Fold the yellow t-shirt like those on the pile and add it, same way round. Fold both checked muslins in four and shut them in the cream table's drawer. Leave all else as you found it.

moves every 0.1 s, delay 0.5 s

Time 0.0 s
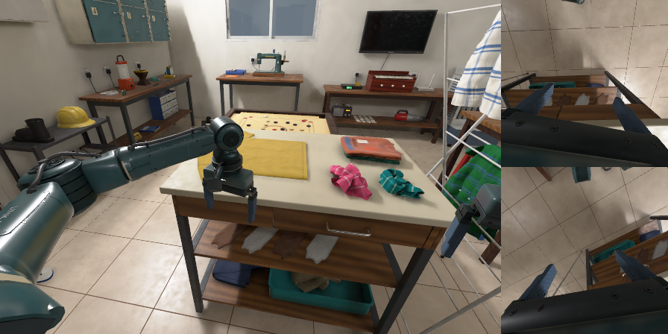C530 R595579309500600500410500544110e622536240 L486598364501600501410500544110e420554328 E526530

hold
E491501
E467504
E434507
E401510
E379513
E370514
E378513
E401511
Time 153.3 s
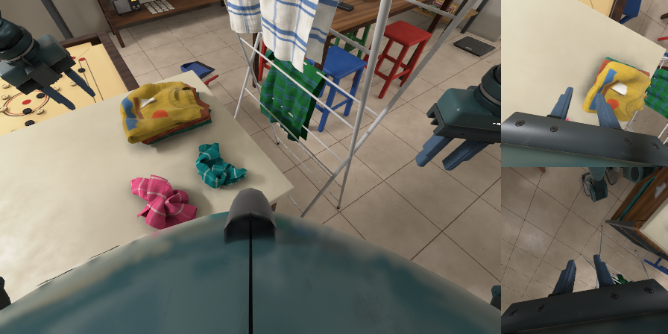C555 R577580308500600500402500518033e631533256 L401587360515597521574475562040e374530276 E500555

L516499511497485495500
L516498510497485495500
L516498510497486495500
L516498511496486495500e511495511
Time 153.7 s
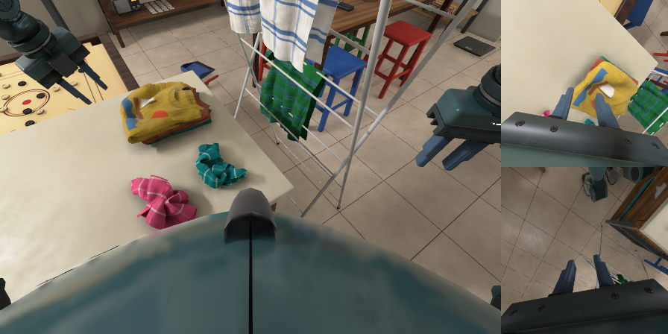C555 R577580308500600500402500518033e631533256 L408586365519596520556473578040e378530282 E500555

L516499511496485495500
L516499510497485495500
L515502509497485495500
L515504509496486496500
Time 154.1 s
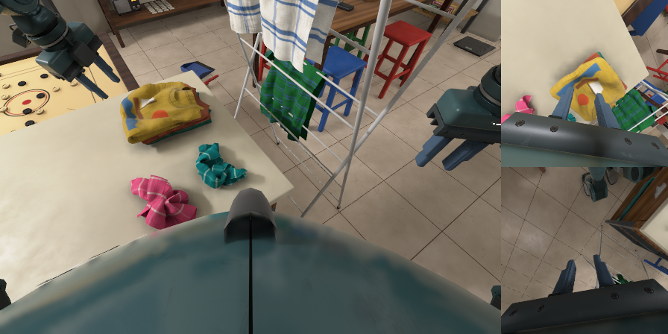C555 R577580308500600500402500518033e631533256 L415586370522596520535473590040e382530287 E500555

L515505509496486496500
L514505508496485496500
L513505508496485495500
L514506509496486495500
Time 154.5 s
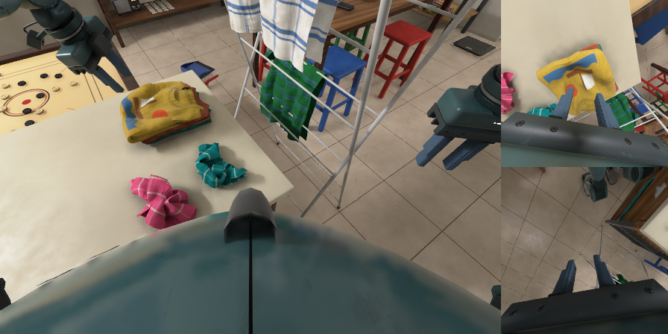C555 R577580308500600500402500518033e631533256 L422585374525595520511477597040e387529292 E500555

L515506509496486496500
L515505509496485496500
L514505508496485495500
L513505508496486495500e511501508
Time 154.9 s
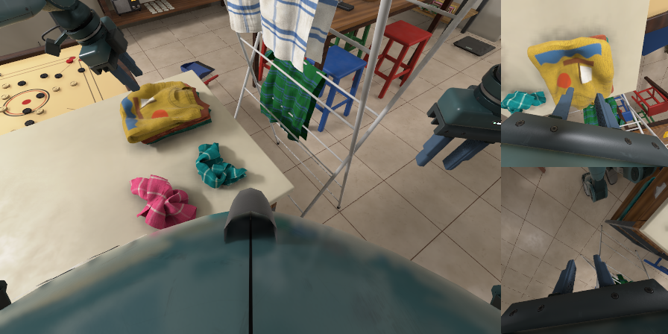C555 R577580308500600500402500518033e631533256 L429588378527594519487484598040e391530296 E500555

L514505509496485496500e513499509
L514506509497486496500
L510515506498491497500
L507522504499495498500
